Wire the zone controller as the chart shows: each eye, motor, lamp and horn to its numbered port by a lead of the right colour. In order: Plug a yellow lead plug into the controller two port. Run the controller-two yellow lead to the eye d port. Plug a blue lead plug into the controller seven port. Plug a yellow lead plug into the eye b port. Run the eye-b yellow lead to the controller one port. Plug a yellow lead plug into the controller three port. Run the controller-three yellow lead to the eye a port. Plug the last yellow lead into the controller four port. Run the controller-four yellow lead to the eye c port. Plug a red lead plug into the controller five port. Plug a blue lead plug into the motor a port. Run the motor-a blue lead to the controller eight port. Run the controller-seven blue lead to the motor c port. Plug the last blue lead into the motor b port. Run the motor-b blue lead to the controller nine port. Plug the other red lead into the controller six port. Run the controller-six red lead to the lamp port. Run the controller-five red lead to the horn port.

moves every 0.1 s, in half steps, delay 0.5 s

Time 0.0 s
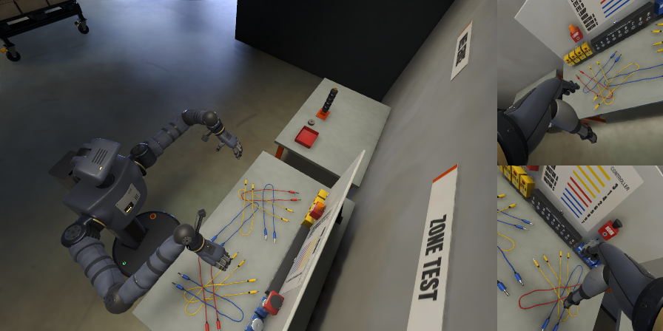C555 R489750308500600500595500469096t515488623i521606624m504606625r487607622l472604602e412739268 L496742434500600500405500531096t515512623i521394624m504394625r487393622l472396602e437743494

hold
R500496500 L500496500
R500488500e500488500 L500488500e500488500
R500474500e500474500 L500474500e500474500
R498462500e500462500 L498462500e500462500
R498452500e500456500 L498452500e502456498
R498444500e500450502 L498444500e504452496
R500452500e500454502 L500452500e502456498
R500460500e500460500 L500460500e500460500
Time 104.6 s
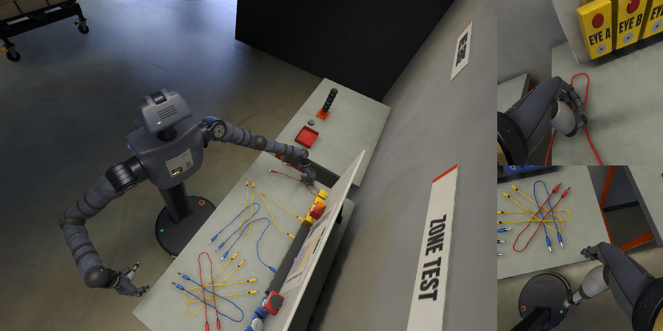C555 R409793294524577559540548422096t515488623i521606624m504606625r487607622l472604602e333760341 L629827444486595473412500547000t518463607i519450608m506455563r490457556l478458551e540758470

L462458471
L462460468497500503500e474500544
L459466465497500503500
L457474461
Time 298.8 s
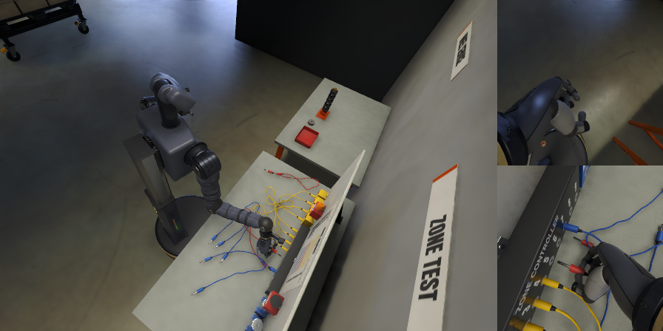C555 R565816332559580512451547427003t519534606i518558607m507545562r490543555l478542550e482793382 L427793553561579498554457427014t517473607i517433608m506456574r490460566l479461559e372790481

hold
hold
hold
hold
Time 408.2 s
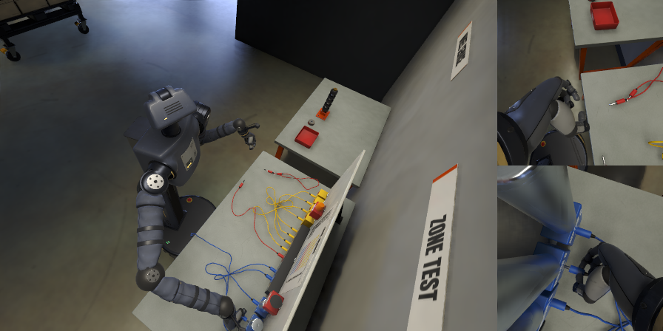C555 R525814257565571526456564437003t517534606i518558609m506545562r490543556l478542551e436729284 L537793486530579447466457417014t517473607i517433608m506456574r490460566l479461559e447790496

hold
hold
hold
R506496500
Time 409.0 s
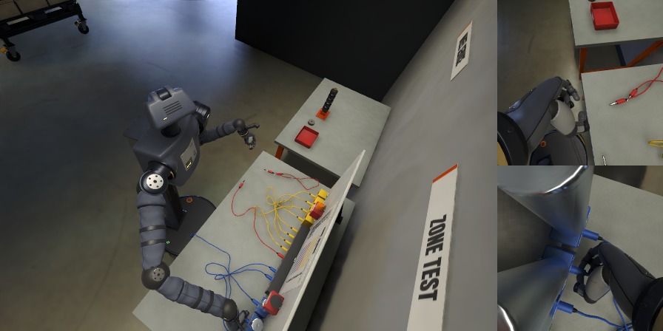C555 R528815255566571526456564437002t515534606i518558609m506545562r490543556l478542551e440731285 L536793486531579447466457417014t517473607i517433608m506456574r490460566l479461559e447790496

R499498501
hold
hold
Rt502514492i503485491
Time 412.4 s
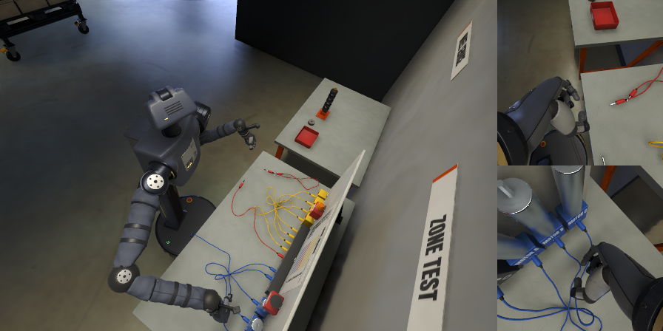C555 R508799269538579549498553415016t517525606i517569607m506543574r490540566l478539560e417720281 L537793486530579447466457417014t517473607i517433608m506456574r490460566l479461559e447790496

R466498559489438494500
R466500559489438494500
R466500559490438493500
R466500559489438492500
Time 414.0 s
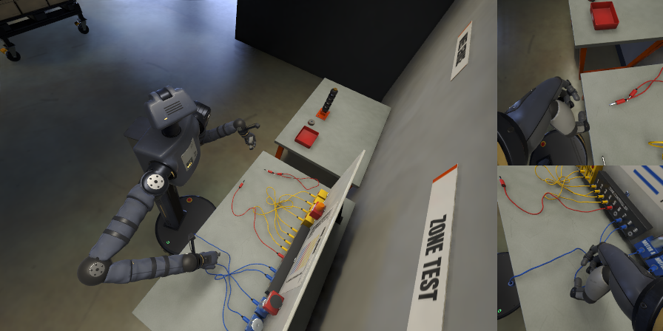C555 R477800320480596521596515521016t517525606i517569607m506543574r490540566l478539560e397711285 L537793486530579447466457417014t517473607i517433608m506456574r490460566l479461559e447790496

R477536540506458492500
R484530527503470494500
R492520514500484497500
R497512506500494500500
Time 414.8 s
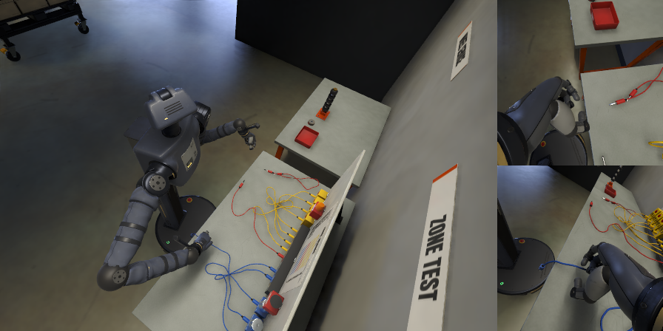C555 R466816340483598512558500582016t517525606i517569607m506543574r490540566l478539560e409720283 L537793486530579447466457417014t517473607i517433608m506456574r490460566l479461559e447790496

R501500501
R501502507503500503500
R503504511507500507500
R504508518510500513500
R506512523511500517500
R504516518508500514500
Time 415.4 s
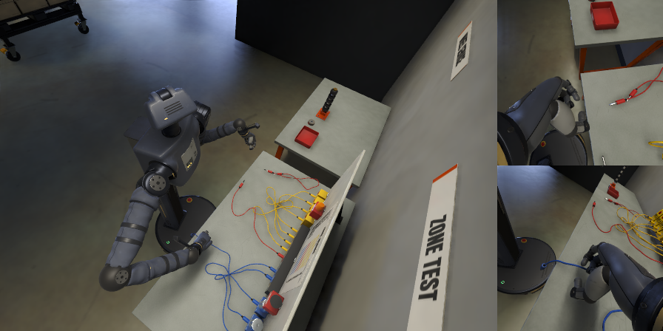C555 R466817340483598511557500582016t517525606i517569607m506543574r490540566l478539560e410721282 L537793486530579447466457417014t517473607i517433608m506456574r490460566l479461559e447790496

R503518511504500507500
R500516506503500503500
R499510501
R500504500
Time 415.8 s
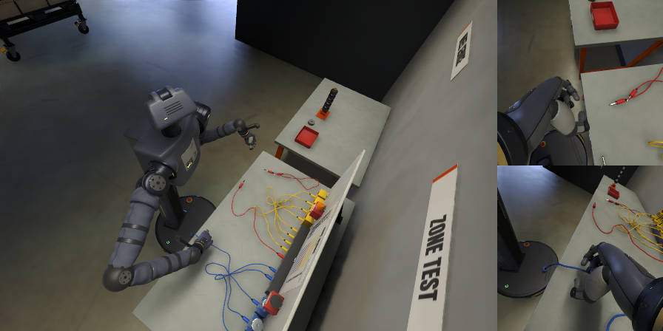C555 R466818343478596516557499582016t517525606i517569607m506543574r490540566l478539560e413723282 L537793486530579447466457417014t517473607i517433608m506456574r490460566l479461559e447790496

R500502500e508498500
hold
hold
hold
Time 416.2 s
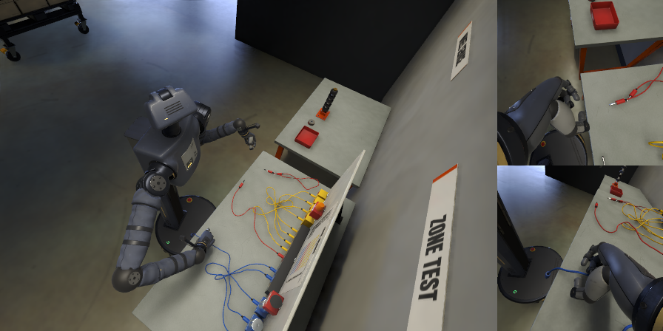C555 R467822346471594520557500582016t517525606i517569607m506543574r490540566l478539560e418727282 L537793486530579447466457417014t517473607i517433608m506456574r490460566l479461559e447790496

Rt500504500i500496500
Rt500505500
Ri500495500
Ri500495500
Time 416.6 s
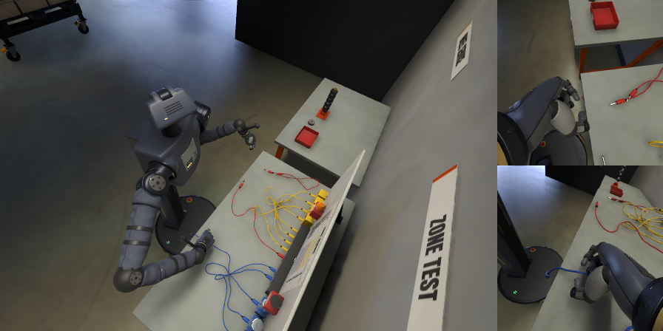C555 R467822346472594520557499582016t517525606i517569607m506543574r490540566l478539560e419727282 L537793486530579447466457417014t517473607i517433608m506456574r490460566l479461559e447790496

Rt500502500i500495500
Ri500495500
Rt500503500i500495500
Rt500503500i500495500
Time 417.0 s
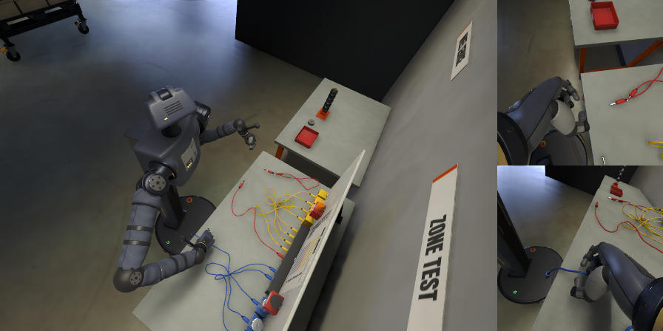C555 R466822346472594520557499582012t517528607i517566608m506543574r490540566l478539560e419727282 L537793486530579447466457417014t517473607i517433608m506456574r490460566l479461559e447790496

Rt500504500i500495500
Ri500495500
Rt500503500i500495500
Rt500503500i501495499
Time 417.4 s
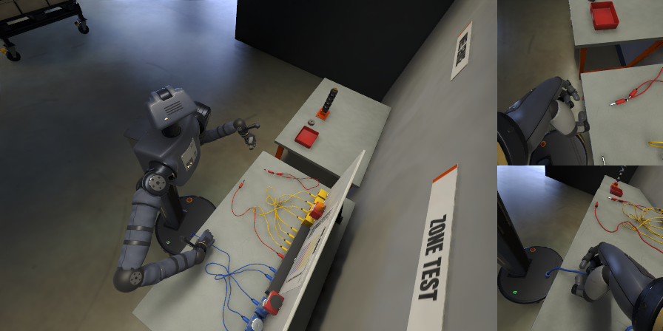C555 R467822346471594520557500582006t517531607i518560608m506543574r490540566l478539560e419727282 L537793486530579447466457417014t517473607i517433608m506456574r490460566l479461559e447790496

Rt500503500i501495499
Rt500504499i501495498
Rt500505499
Rt500501499i500499499
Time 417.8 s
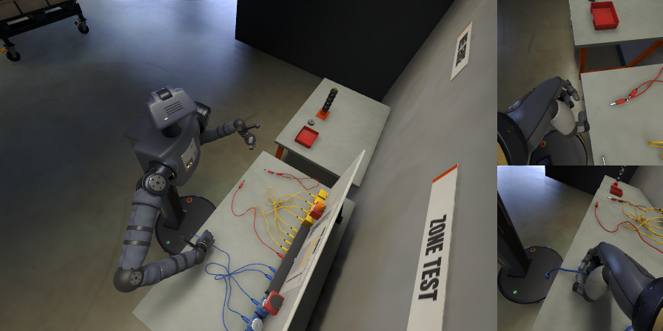C555 R467822346471594520557500582000t517535607i519555608m507543574r490540566l478539560e419727282 L537793486530579447466457417014t517473607i517433608m506456574r490460566l479461559e447790496

Rt501506496i501494496m500500499r500500499l501501499
Rt501510494i502490493m500500497r500500497l501500497
Rt502514492i503488491
Rm500500497r500500497l501500497
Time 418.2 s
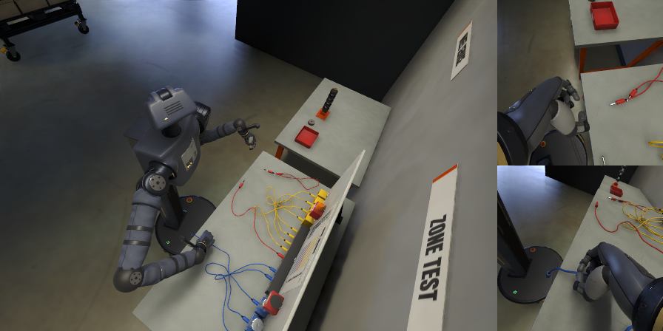C555 R467822346472594520557500582000t517536607i519551609m507543574r490540566l478539560e419727282 L537793486530579447466457417014t517473607i517433608m506456574r490460566l479461559e447790496

Rm500500497r500500497l501501497
Rm500500497
Rm500500497r500500497l500500498
Rm500500497r500501497l500500498
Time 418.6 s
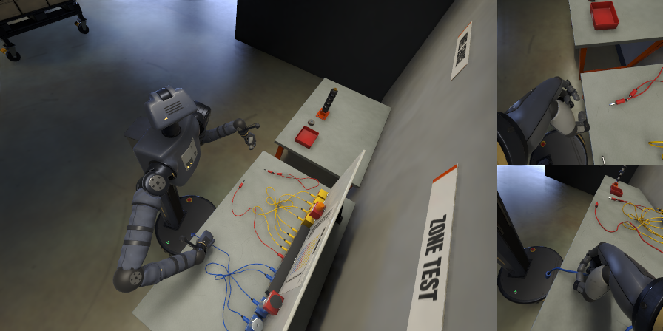C555 R466822346472594520557500582000t518537607i519551608m507543573r490540565l479539559e419727282 L537793486530579447466457417014t517473607i517433608m506456574r490460566l479461559e447790496

R500494500m500500497l500500498
R500486497m500500497r500501497l500501498
R500474497501500501500m500500497
R500460497m500501498r500501498l500501499
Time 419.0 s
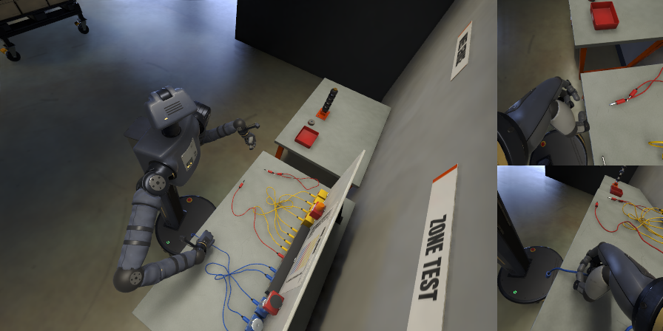C555 R466822346471594520557500582000t518537607i519551608m507544569r490540561l479540555e419727282 L537793486530579447466457417014t517473607i517433608m506456574r490460566l479461559e447790496

R500446497501500504500l500501499
R501436496501500504500m500501499r500501499
R503432494503502506500r499502499
R507432493503506506500
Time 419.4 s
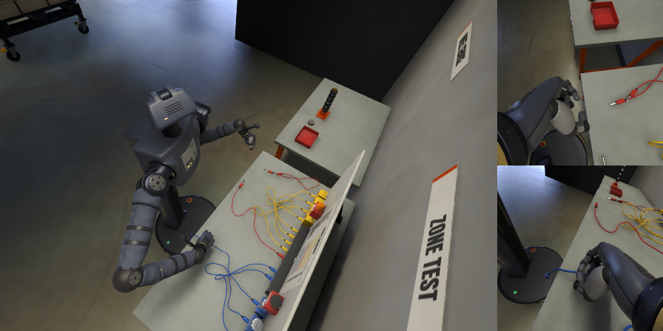C555 R467821346472594520557500582000t518537607i519551608m507544565r490541558l479540552e418726282 L537793486530579447466457417014t517473607i517433608m506456574r490460566l479461559e447790496

R513434490503512506500
R520436489506516506500
R525440486506520506500
R528442483506524506500
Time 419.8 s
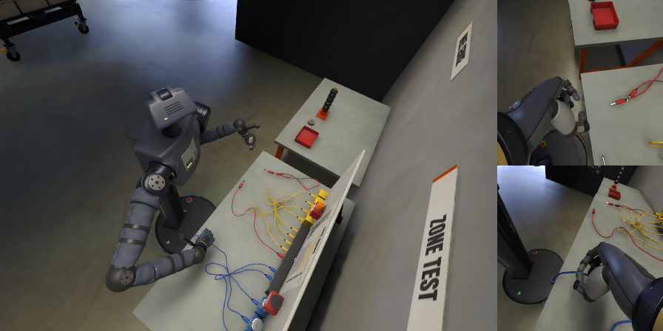C555 R467810345470593521557500582000t518537607i519551608m507545563r490542556l478541551e413721282 L537793486530579447466457417014t517473607i517433608m506456574r490460566l479461559e447790496

R530444484506526506500
R530448487506526506500
R530458490506528506500
R528470491504532504500
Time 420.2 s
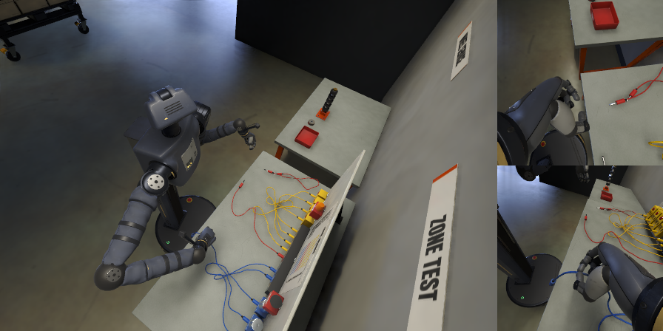C555 R469796343468591526563500577000t518537607i519551608m507545563r489543556l478541551e407716283 L537793486530579447466457417014t517473607i517433608m506456574r490460566l479461559e447790496

R527482496503534500500
R525494500501536499500
R524498504500538500500
R524500504500538500500
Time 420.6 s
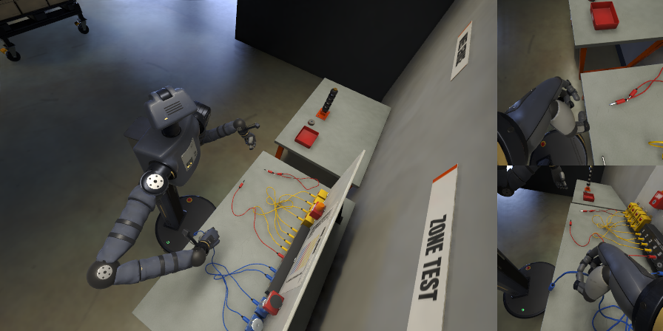C555 R475784340470589535577500564000t517537607i519551608m507545563r489543556l478541551e403713283 L537793486530579447466457417014t517473607i517433608m506456574r490460566l479461559e447790496

R525500503500538500500
R525500503500540500500
R525500503500540500500
R524500504500538500500
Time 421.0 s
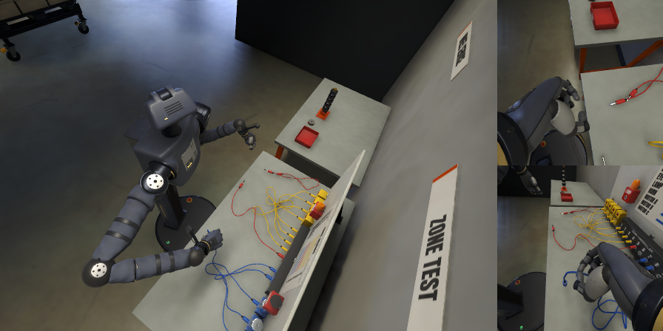C555 R482779339479587544590500544000t517537607i519551608m507545563r489543556l478541551e400712284 L537793486530579447466457417014t517473607i517433608m506456574r490460566l479461559e447790496

R525500506500538500500
R527500504499540499500
R523504503499538499500
R518510499497534500500
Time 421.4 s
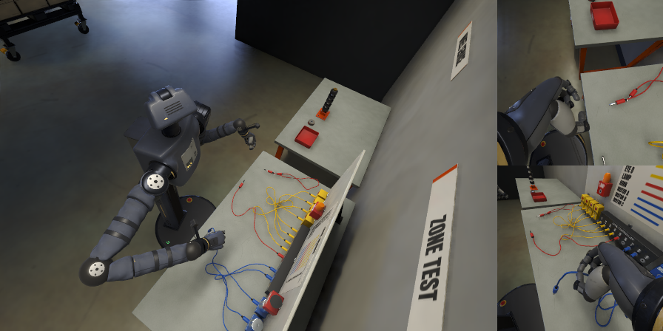C555 R488780340492587548599500516000t517537607i519551608m507545563r489543556l478541551e398711285 L537793486530579447466457417014t517473607i517433608m506456574r490460566l479461559e447790496

R511522494496528501500
R506534492494522500500
R500544489493516501500
R494552486492512503500
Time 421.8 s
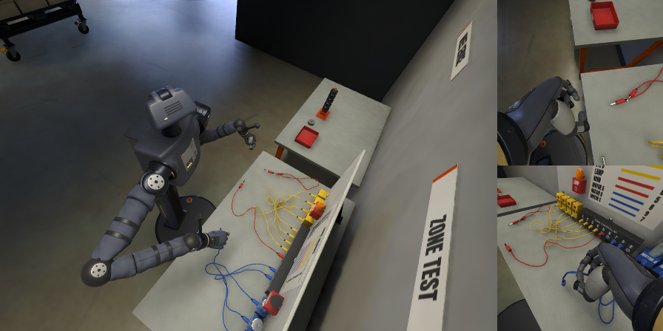C555 R493780341505588548599500488000t517537607i519551608m507545563r489543556l478541551e400712284 L537793486530579447466457417014t517473607i517433608m506456574r490460566l479461559e447790496

R487558482490510504500
R484560479490508504500
R484558476492508503500
R482560473492506503500
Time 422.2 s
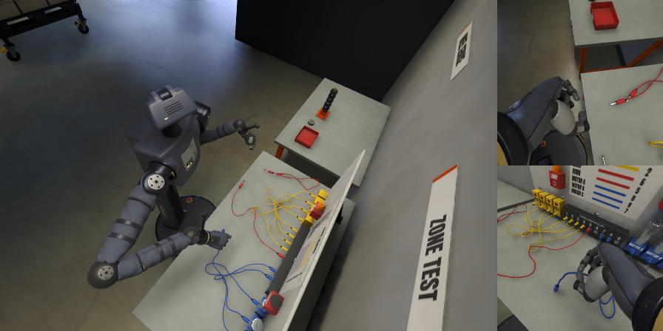C555 R496784340515589543595500468000t517537607i519551608m507545563r489543556l478541551e404714283 L537793486530579447466457417014t517473607i517433608m506456574r490460566l479461559e447790496

R482560470492506503500
R480560469493508504500e516510499
R480558472493508504500
R484554473494506503500
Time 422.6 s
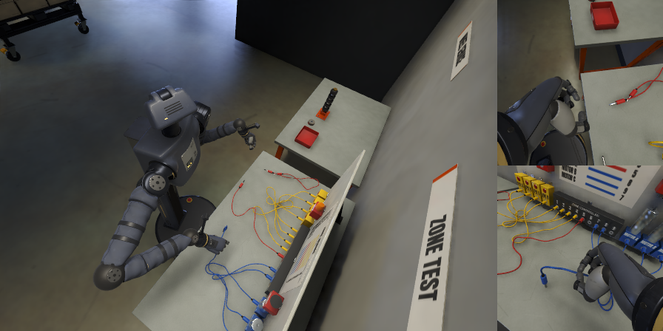C555 R494796336515592537592500461000t517537607i519551608m507545563r489543556l478541551e407718283 L537793486530579447466457417014t517473607i517433608m506456574r490460566l479461559e447790496

R484552479494504503500 L500500500
R489544483
R493538490
R496532493
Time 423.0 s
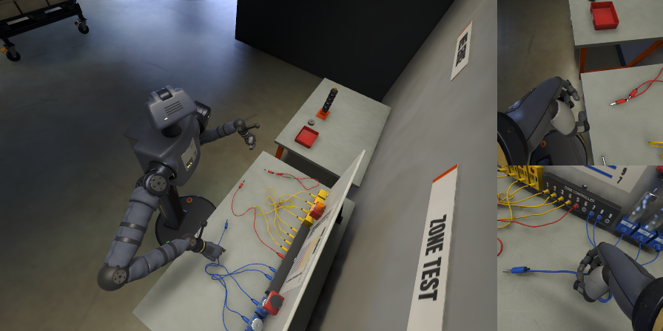C555 R490809330515594531590500456000t517537607i519551608m507545563r489543556l478541551e409720283 L537793486530579447466457417014t517473607i517433608m506456574r490460566l479461559e447790496

R497522497
R499514499
R500508500
hold
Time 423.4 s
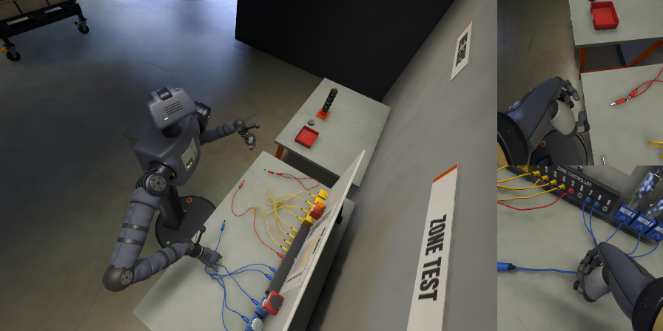C555 R487820325514595527589500454000t517537607i519551608m507545563r489543556l478541551e412724283 L537793486530579447466457417014t517473607i517433608m506456574r490460566l479461559e447790496

R500500500
hold
hold
Rt502510494i502491493m500500501r500499501l500500501
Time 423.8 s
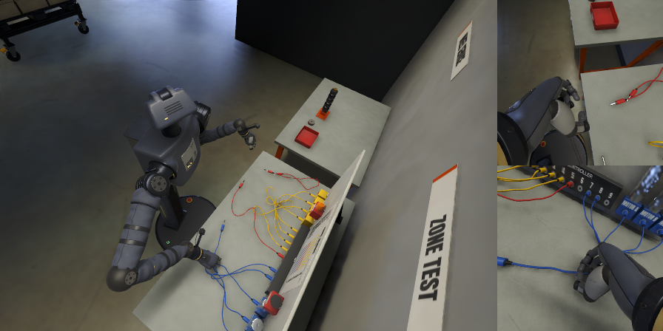C555 R487825324514595527589500454000t517537607i519551608m507545563r489543556l478541551e413726283 L537793486530579447466457417014t517473607i517433608m506456574r490460566l479461559e447790496

Rt501502497i500502497m500499505r500500503
Rt500492500i498513499m499499509r500498508l501498505
Rt500489500i498516500m499500508r500498508l501498507
Rt500488501i498514501m500500507r500498507
Rt500494500i499506500l500500504
Rt500498500i500501500m500500502
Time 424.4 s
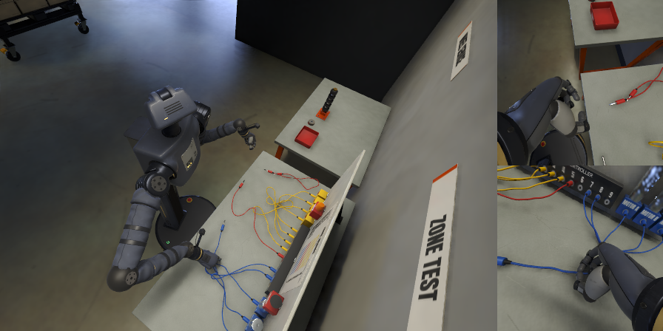C555 R487826324514595527589500454000t517537607i519551608m507545563r490543556l478541551e414726283 L537793486530579447466457417014t517473607i517433608m506456574r490460566l479461559e447790496

hold
hold
hold
R500496500
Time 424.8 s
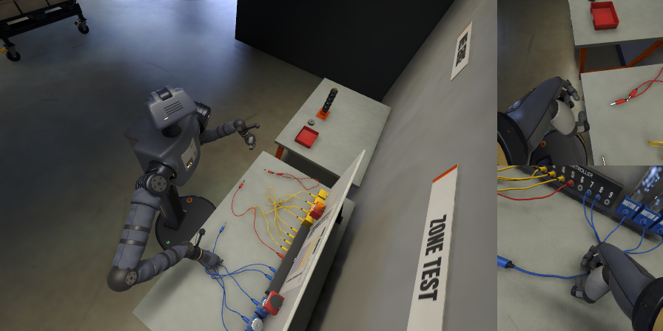C555 R487826324514595527589500454014t517527606i517567608m506544573r490540565l478539558e414726283 L537793486530579447466457417014t517473607i517433608m506456574r490460566l479461559e447790496

R500490500
R500480500
R500470500
R501466510
R503468523503496500500
R507474544504490499500
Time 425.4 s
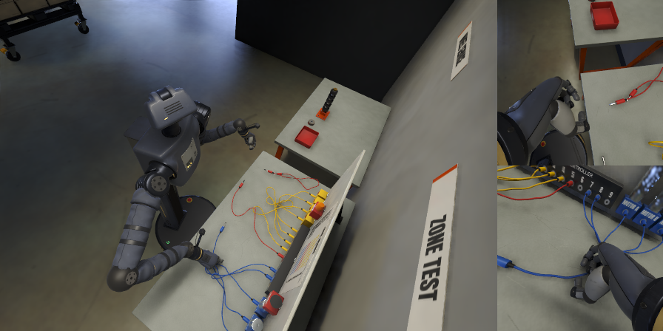C555 R487825324514595527589500454015t517526606i517568608m506544574r490540566l478539559e413726283 L537793486530579447466457417014t517473607i517433608m506456574r490460566l479461559e447790496

R510484564506484497500
R511492579506480497500
R513492583507478499500
R514492585508480497500e544528501
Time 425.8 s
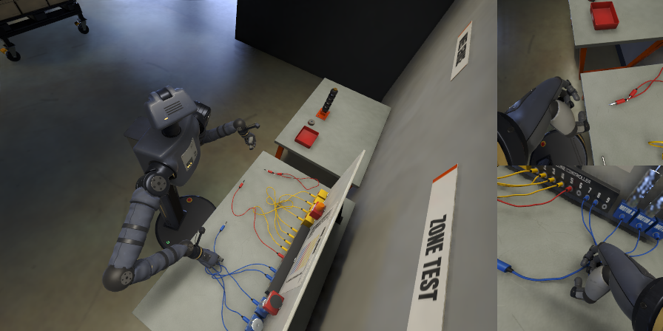C555 R487820325514595527589500454015t517526606i517568608m506544574r490540566l478539559e411723283 L537793486530579447466457417014t517473607i517433608m506456574r490460566l479461559e447790496

R513494583508480497500e549528504
R510500572507482499500
R507506555506486500500
R504512533503492500500
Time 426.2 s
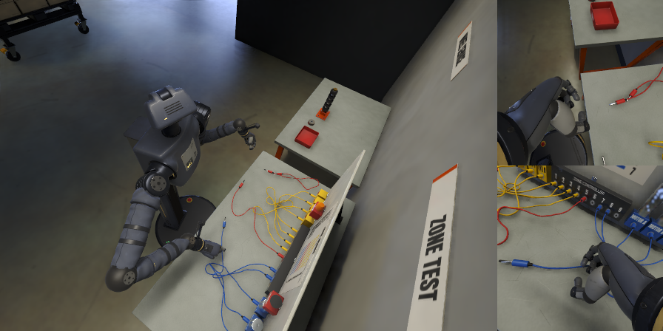C555 R488816337513594531593500463015t517526606i517568608m506544574r490540566l478539559e414726283 L537793486530579447466457417014t517473607i517433608m506456574r490460566l479461559e447790496

R501512516
R500508503
R500504500
hold
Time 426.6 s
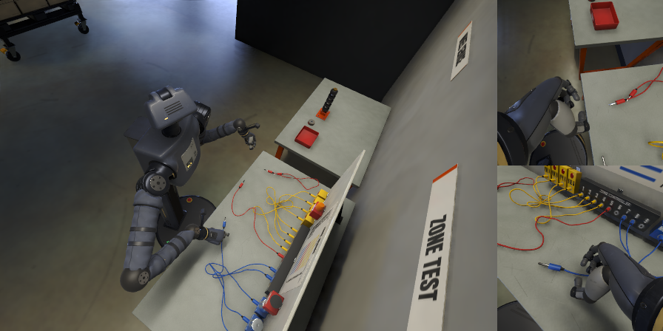C555 R491815355509592538597500477015t517526606i517568608m506544574r490540566l478539559e424732283 L537793486530579447466457417014t517473607i517433608m506456574r490460566l479461559e447790496

hold
R501500501
R506506508501496499500
R513514518501492499500
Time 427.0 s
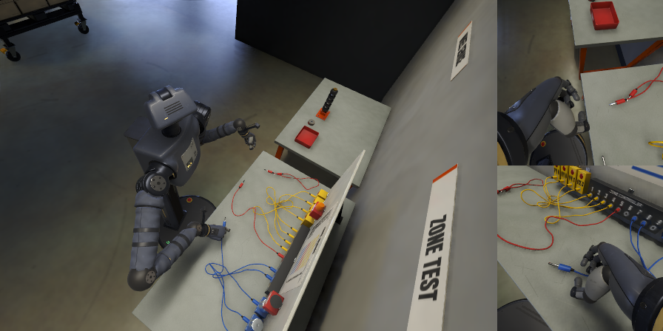C555 R492817359508592540598500481015t517526606i517568608m506544574r490540566l478539559e427735284 L537793486530579447466457417014t517473607i517433608m506456574r490460566l479461559e447790496

R520524528500488500500
R525530531500486500500
R520534525500490500500
R510534516500494500500
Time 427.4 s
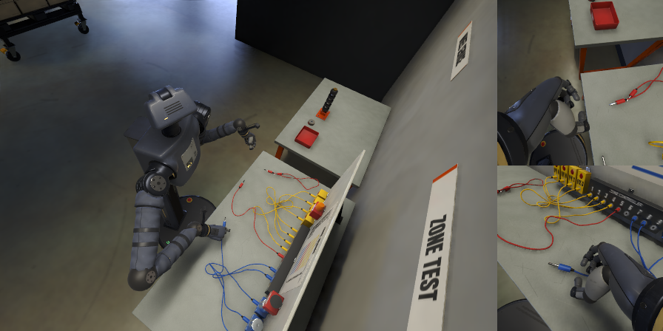C555 R492817360508591540598500481015t517526606i517568608m506544574r490540566l478539559e427735284 L537793486530579447466457417014t517473607i517433608m506456574r490460566l479461559e447790496

R503528506
R501518501
R500510500
hold
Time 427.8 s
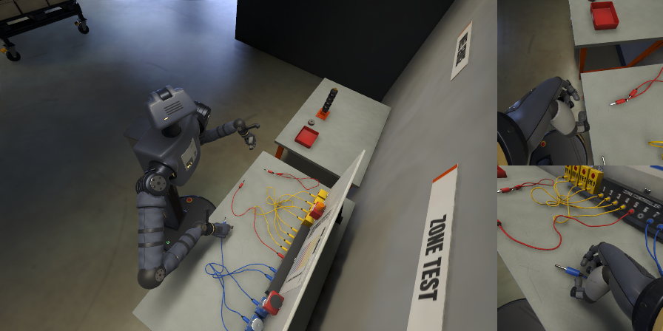C555 R496823365504591541599500490015t517526606i517568608m506544574r490540566l478539559e433740286 L537793486530579447466457417014t517473607i517433608m506456574r490460566l479461559e447790496

hold
hold
Rt500504500i500496500
Rt500505500i500495500
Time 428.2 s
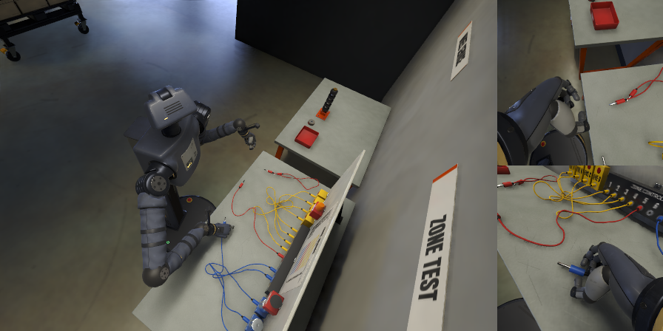C555 R497828367504591541600500491015t517526606i517568608m506544574r490540566l478539559e436744288 L537793486530579447466457417014t517473607i517433608m506456574r490460566l479461559e447790496

Ri500495500
Ri500495500
Rt500502500i500495500
Ri500495500
Rt500503500i500497500
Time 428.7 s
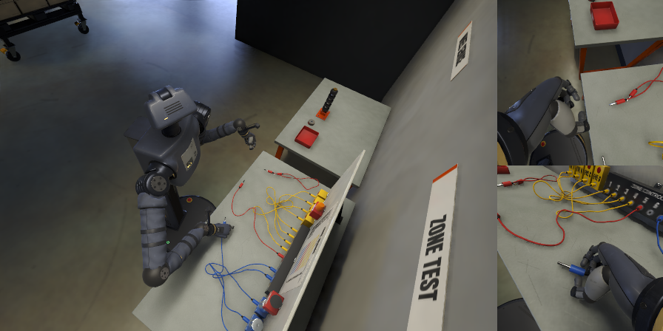C555 R497828367504591541600500491012t517528606i517566608m506544574r490540566l478539559e436744289 L537793486530579447466457417014t517473607i517433608m506456574r490460566l479461559e447790496

Rt501501499i501498498
Rt501505497i501494496m500500497r500500497l501500498
Rt501509495i502490494
Rt501510495i502490495m500500497l501500497
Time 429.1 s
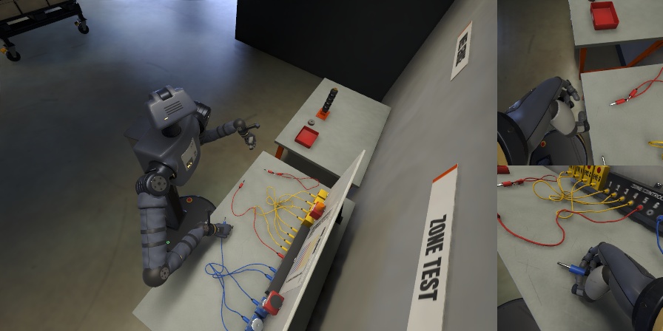C555 R497828367504591541600500491006t517531606i518560608m506544574r490540566l478539559e436744289 L537793486530579447466457417014t517473607i517433608m506456574r490460566l479461559e447790496

Rt501511496i502489495m500500497r500500497
Rm500500497l501500498
Rt501510495m500500497r500500497l501500498
Ri502489494m500500497r500500497l500500498
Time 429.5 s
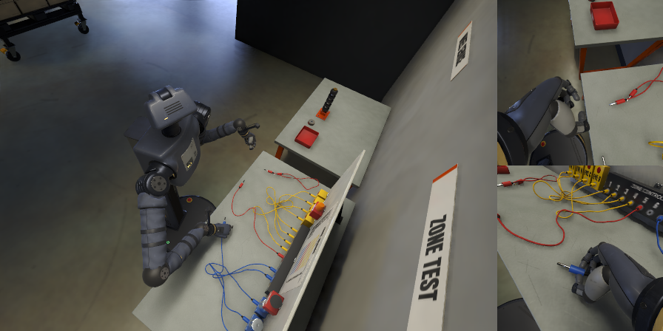C555 R497828367504591541600500491004t518532606i518559607m506544573r490540565l479539558e436744289 L537793486530579447466457417014t517473607i517433608m506456574r490460566l479461559e447790496

hold
R500492500m500500497r500501497l500500498e506492497
R500484500
R504468496500504503500m500500497r500501498l500501498
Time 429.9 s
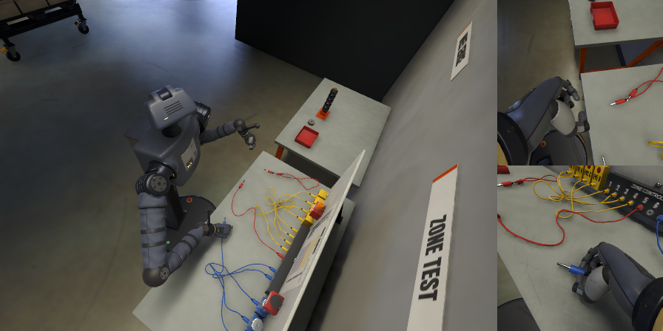C555 R497828367504591541600500491003t518533606i518558608m506544569r490540562l479540556e436744289 L537793486530579447466457417014t517473607i517433608m506456574r490460566l479461559e447790496

R507456487501512507500
R513442476503522511500
R520432463506532517500m500501499r500501499l500501499
R527426453509544523500e497446483
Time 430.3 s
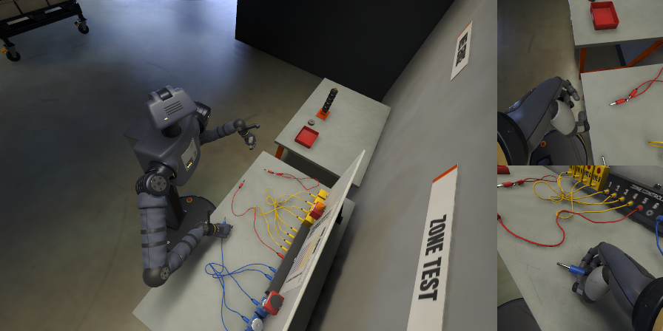C555 R497827367504591541600500491002t518533606i518558608m506544565r490541558l479540553e436744288 L537793486530579447466457417014t517473607i517433608m506456574r490460566l479461559e447790496

R530426448511552525500e497448486
R531432443514554525500r500501499e494452489
R530442442516554524500
R531458441517554523500
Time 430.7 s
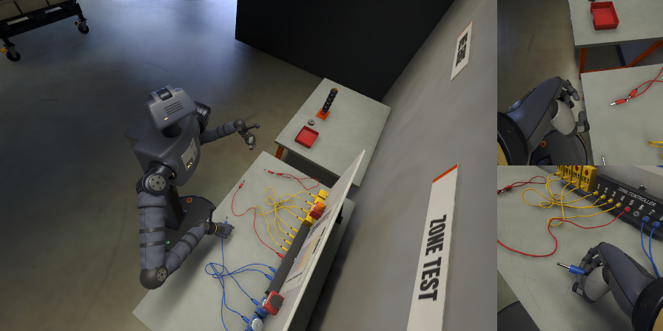C555 R499817363503591542598506479002t518533606i518558608m506544563r490541557l478541552e436738286 L537793486530579447466457417014t517473607i517433608m506456574r490460566l479461559e447790496

R531474441521556521500
R534488441524556518500
R534496441525556517500
R534500441525554514500
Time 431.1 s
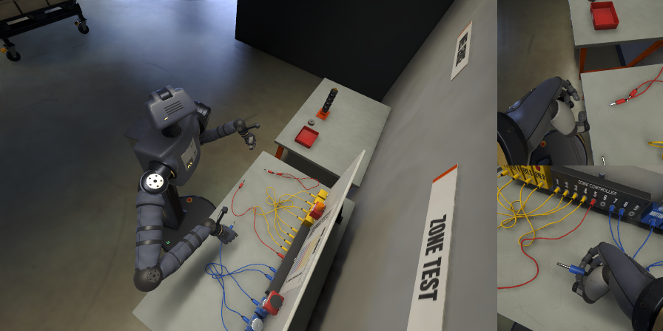C555 R505802352504587549581526447003t518533606i518558608m506545563r490542556l478541551e434727283 L537793486530579447466457417014t517473607i517433608m506456574r490460566l479461559e447790496

R532502442527554510500
R532504442528556508500
R532504442528556506500e496496499
R532514442528554503500e500500500
